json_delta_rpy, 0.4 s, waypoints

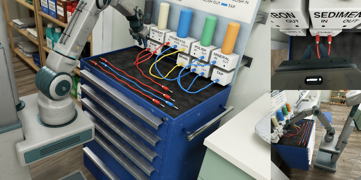R 678 232 80, 49 11 -86, 22 -98 0, 29. Base. Camera -207 -839 588, 54 67 -51, 81 -58 8

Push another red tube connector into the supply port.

{"arm": {"position": {"x": -75.0, "y": 4.8, "z": -5.3}, "rotation": {"roll": 0.2, "pitch": 0.0, "yaw": 25.1}}, "base": {"forward": 0.1, "left": 0.0, "turn_left": 0.0}}
